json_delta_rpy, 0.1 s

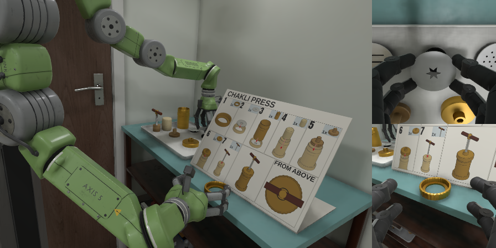R 402 -107 59, 61 77 -18, 78 -62 0, 92, tips 19 -54 147, 18 54 147, -18 54 147, -18 -53 147. L 552 418 49, 0 0 -100, 34 -94 0, 44, tips 19 29 146, 18 -31 146, -18 -30 146, -18 29 147. Base. Camera 219 -665 411, 21 93 -29, 98 -20 5

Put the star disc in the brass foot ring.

{"left": {"position": {"x": -10.8, "y": -7.4, "z": 17.8}, "grip": 0.23}}
